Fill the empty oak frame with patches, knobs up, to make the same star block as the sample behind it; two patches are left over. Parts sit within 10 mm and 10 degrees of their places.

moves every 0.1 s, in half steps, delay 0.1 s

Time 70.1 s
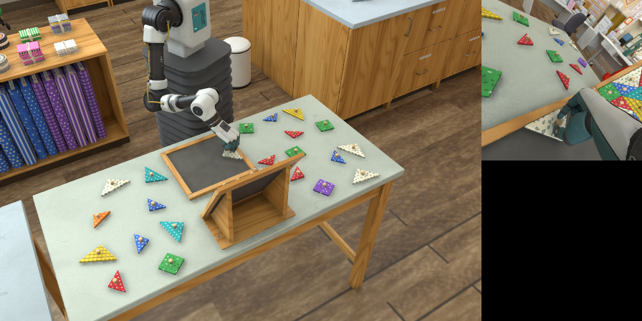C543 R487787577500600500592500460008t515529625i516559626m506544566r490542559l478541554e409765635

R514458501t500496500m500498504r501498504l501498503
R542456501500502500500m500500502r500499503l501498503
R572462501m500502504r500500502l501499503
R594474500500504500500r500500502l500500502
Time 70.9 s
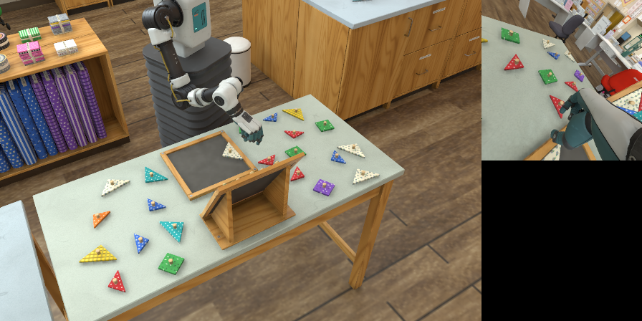C543 R511776577500600500590500457022t515521625i515573626m507544574r490539565l479539559e442762639

R604498499500504500500
R604502501498504500500
R604504501
R596508501498504498500
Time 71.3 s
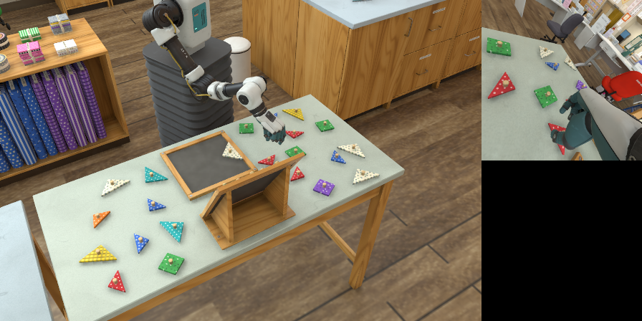C543 R533776577499600501589501455022t515521625i515573626m507544574r490540566l479539560e461753641

R582512500
R562516502
R540516501500502498500
R520510501
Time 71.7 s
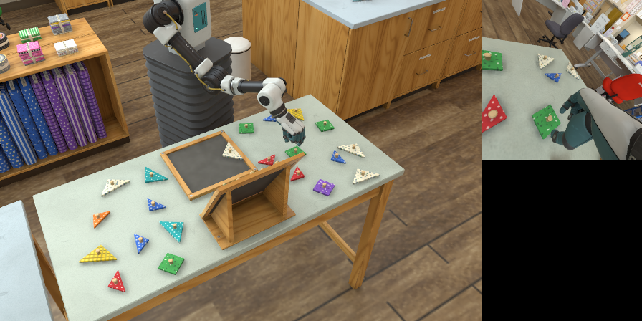C543 R551779577499600500589501454022t515521625i515573626m507544574r490540566l479539560e472744640

R506502502
hold
hold
hold
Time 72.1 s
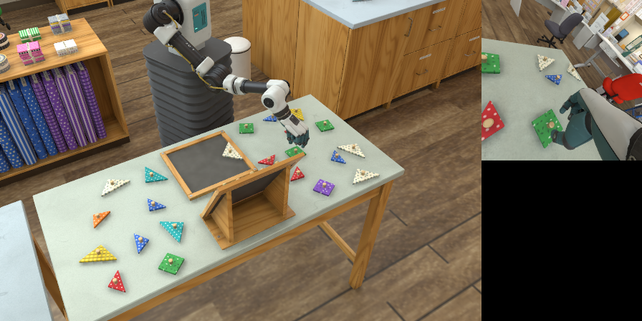C543 R554781577500600500588500453022t515521625i515573626m507544574r490540566l479539560e473742639

R500516502t500506500i500494500
R498532502
R496538502t500506500i500494500
R498528502498500500500t500505500i500493500
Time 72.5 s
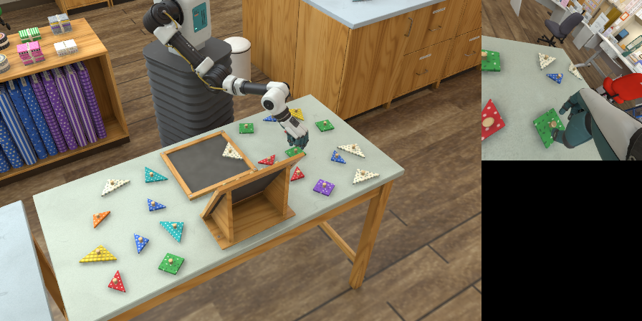C543 R554784577500600500588500453016t515525625i515569626m507544574r490540566l479539560e473743639

R500518504t500505500i500493500
R500510504t500505500i501493500
Rt500505500i501493500
Rt500505500i501493500
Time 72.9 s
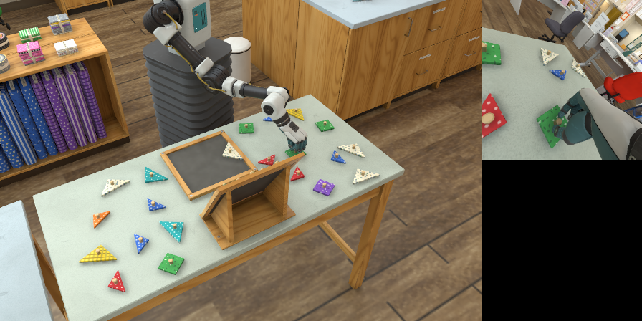C543 R554789577500600500588500453006t515531625i515561626m507544574r490540566l479539560e472743640

hold
Rt500505498i501494498m500500499r500500499l500500499
Rt500507498i501493497m500500497r500500497l500500497
Rt500507497l501500497
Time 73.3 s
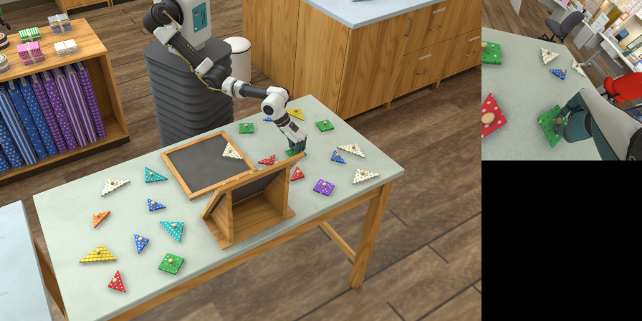C543 R554789577500600500588500453003t515533625i516558627m507544574r490540566l478539560e472743640

Rm500500497r500500497
R498496502t501506498m500500497r500500497l501501498
hold
Rm500500497r500501497l500500498
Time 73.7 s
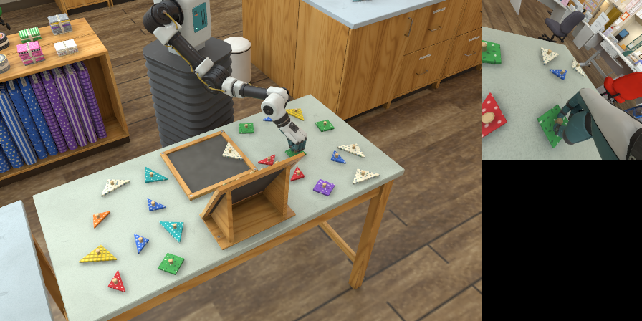C543 R554790577500600500588500453003t515533624i516557626m507544570r490540562l479540556e472743640

hold
Rm500500497l500501498
hold
R500494504
R500488504
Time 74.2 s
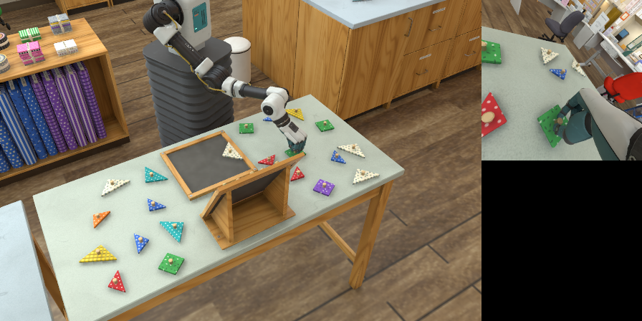C543 R553790577500600500588500453003t515533624i516557626m507544566r490541559l479541553e472744640

R498476504
R498462502
R486448497
R463438488500502500500
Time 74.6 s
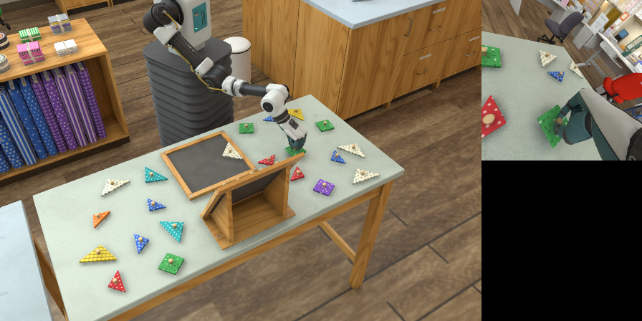C543 R553785577500600500588500453003t515533624i516557626m507544566r490541559l479541553e472743640

R435444480
R414460474500504502500
R404476470
R402486469502502500500
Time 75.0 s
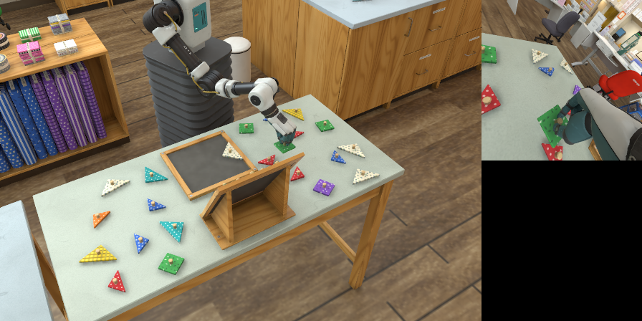C543 R539775572500600499587500451003t515533624i516557626m507544566r490541559l479541553e466748638

R401492467502504500500
R401496467
R402500469500504500500
R400502469
